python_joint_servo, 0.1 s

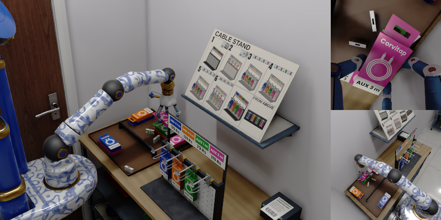R joints -3 55 3 48 -2 76 5, 684 47 114, 2 1 -100, 100 0 2, 63, tips 0 -48 147, 30 20 146, -29 20 146. Torso joints 477. Base. Camera -404 -1342 1290, 51 67 -54, 79 -61 0
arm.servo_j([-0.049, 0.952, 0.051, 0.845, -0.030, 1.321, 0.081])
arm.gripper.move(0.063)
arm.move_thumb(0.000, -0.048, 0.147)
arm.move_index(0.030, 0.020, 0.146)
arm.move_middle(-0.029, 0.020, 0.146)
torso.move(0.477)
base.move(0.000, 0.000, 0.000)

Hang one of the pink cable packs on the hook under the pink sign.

arm.servo_j([0.094, 0.756, 0.136, 1.221, 0.085, 1.067, -0.035])
arm.gripper.move(0.048)
arm.move_thumb(0.000, -0.032, 0.144)
arm.move_index(0.030, 0.010, 0.145)
arm.move_middle(-0.030, 0.010, 0.145)
